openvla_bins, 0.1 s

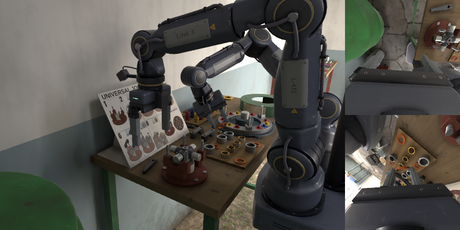R 180 28 1006, 49 70 52, -87 45 21, 40. L -54 47 696, 0 94 33, 57 -27 77, 110. Base. Camera 1375, 1 -94 -34

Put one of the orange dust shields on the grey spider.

106 127 125 99 112 127 1 128 128 128 128 128 128 255 128 128 128
